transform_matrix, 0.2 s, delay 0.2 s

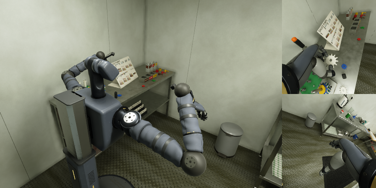R 330 -430 1084, 0 0 -100, 87 -50 0, 96, tips 15 -12 123, 21 106 124, 4 106 125, -13 107 122, -28 104 102. L 568 475 1081, 25 -21 -95, -67 -74 0, 20, tips 18 -22 107, 17 -70 108, 6 -45 63, -10 -43 56, -22 -42 50. Base. Camera -431 -663 1613, 70 54 -46, 62 -78 2
right matrix: 0.500 0.866 -0.003 0.330 0.866 -0.500 0.000 -0.430 -0.002 -0.003 -1.000 1.084; gripper: 0.096; thumb: 0.015 -0.012 0.123; index: 0.021 0.106 0.124; middle: 0.004 0.106 0.125; ring: -0.013 0.107 0.122; little: -0.028 0.104 0.102
left matrix: 0.702 -0.669 0.245 0.568 -0.633 -0.744 -0.215 0.475 0.326 -0.004 -0.945 1.081; gripper: 0.020; thumb: 0.018 -0.022 0.107; index: 0.017 -0.070 0.108; middle: 0.006 -0.045 0.063; ring: -0.010 -0.043 0.056; little: -0.022 -0.042 0.050
base: 0.000 0.000 0.000

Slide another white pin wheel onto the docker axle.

right matrix: 0.500 0.866 -0.002 0.330 0.866 -0.500 -0.001 -0.429 -0.002 -0.002 -1.000 1.085
left matrix: 0.553 -0.811 0.192 0.482 -0.766 -0.586 -0.266 0.518 0.328 0.001 -0.945 1.095; gripper: 0.005; thumb: 0.016 -0.025 0.105; index: 0.017 -0.066 0.107; middle: 0.006 -0.045 0.064; ring: -0.010 -0.043 0.057; little: -0.021 -0.041 0.051
